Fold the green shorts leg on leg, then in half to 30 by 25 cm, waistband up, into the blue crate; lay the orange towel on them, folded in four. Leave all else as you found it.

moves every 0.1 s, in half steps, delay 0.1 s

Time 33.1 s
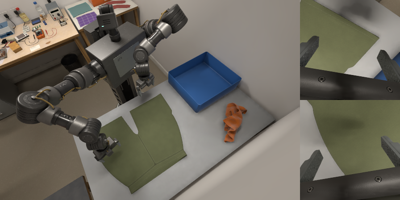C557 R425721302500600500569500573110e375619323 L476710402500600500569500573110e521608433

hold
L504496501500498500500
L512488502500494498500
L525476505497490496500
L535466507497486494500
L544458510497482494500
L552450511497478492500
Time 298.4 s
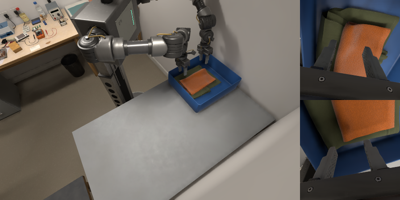C557 R542717442509598485551483415050e516621402 L585717468509598485550482415050e557614525

R498442486506500503500e502442471 L509444491507500505500e499462480
R502444482506500503500e500438470 L510444487506500503500
R501444480507500505500e498442468 L514442482506500503500
R503446475507500505500 L512444482506500503500
R505446475507500505500e495454462 L514446482506500503500
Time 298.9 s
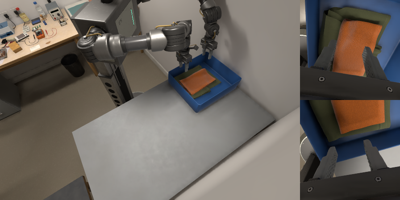C557 R542703439506599490551488415050e517607396 L587703465506599490551489415050e557604520

R507446475504500503500e492444469 L516446480504500503500
R507448473504500503500e490446469 L515448478504500503500
R506450471506500503500 L515450478506500503500
R506450471506500503500 L515450478506500503500
R507454473506500503500 L515454476506500503500
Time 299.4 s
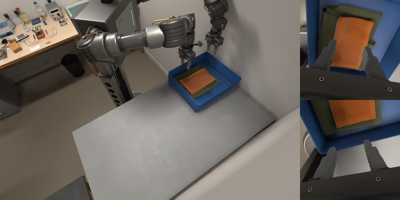C557 R543690432503600495551494414050e515595387 L591690461503600495551494414050e555597511

R507460475504500503500 L513460478504500503500
R506468481503500504500 L512468484504500503500
R504472485503500504500 L511474489
R503478490 L507480491502500502500
R503484490 L505484491
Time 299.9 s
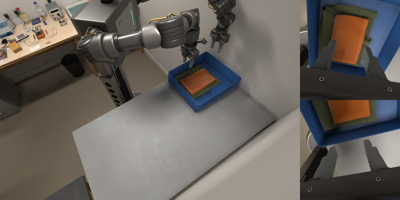C557 R545680427501600499551499414050e512589380 L594680456500600499551499414050e553593500

L501490496502500500500
hold
R500500500502500500500
hold
L500500500
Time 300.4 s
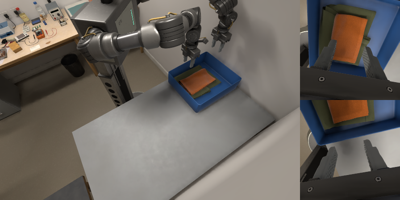C557 R545678425500600500551500414050e512588378 L594678455500600500551500414050e552592498

R498498498500500500540 L500498498500500500540
R493494495500500500540 L499494496500500500540
R489488489500500500540 L499488494500500502540
R484484484500500500540 L501484490498500502540
R479478477500500500539 L500478486498500502540
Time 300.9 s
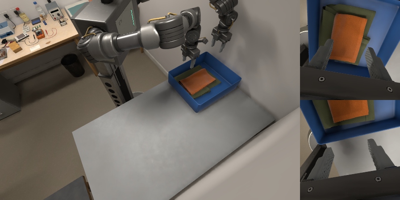C557 R544678425500600500551500414064e511587376 L594678454500600500551500414061e552591497

R474474471 L500474484498500502528
R472472469 L500472482498500502500
R472470469e480468468 L500470482498500502500
R472470469e474456473 L502470482498500502500
R472470469e473454475 L502470482498500502500
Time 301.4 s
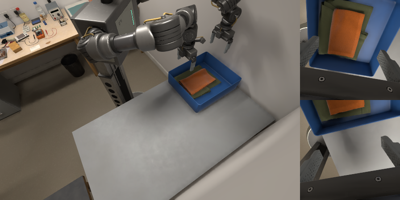C557 R539672419500600500551500414110e507582368 L595672451498600499551500414110e550589492

R472470469 L500472482498500502500
R472470469 L500470482498500502500
R472472471 L502472484499500504500
R477476475 L502476486
R481480480 L500480486
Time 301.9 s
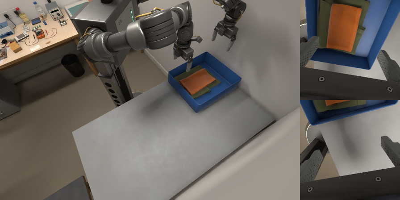C557 R531664411500600500551500414110e501573361 L595664446495600497551500414110e547587485

R486486486 L501486492
R491492491 L499490496
hold
hold
hold
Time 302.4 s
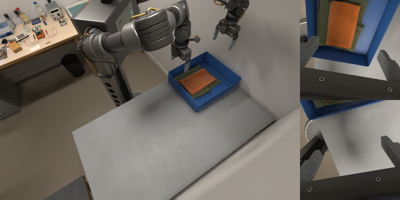C557 R528661407500600501551500414110e498571357 L595660444494600497551500414110e545586481

hold
hold
L500500500
hold
hold
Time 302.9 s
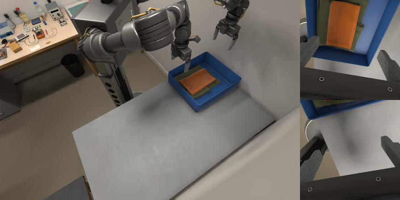C557 R528661407500600500551500414110e498571357 L595661444494600497551500414110e545586481

hold
hold
hold
hold
hold
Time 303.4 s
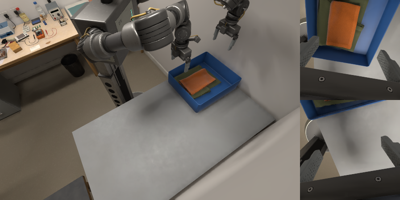C557 R528661407500600500551500414110e498571357 L595661444494600497551500414110e545586481

done
